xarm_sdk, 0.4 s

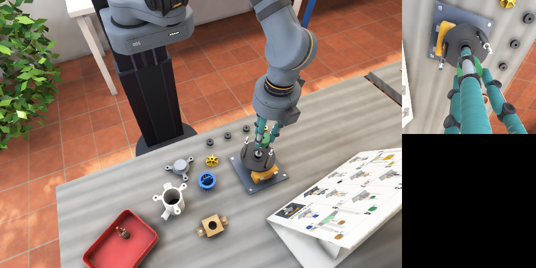R 591 209 1003, -1 0 -100, -50 -86 1, 37. Base. Camera 894 -88 1581, -55 20 -81, 39 92 -4
arm.set_servo_cartesian([590.8, 209.3, 1003.0, 179.6, 0.2, -30.1])
arm.set_gripper_position(245)
base.move(0.0, 0.0, 0.0)

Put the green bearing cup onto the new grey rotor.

arm.set_servo_cartesian([590.7, 212.1, 968.0, 179.8, -0.3, -30.1])
arm.set_gripper_position(208)
base.move(0.0, -0.1, 0.0)
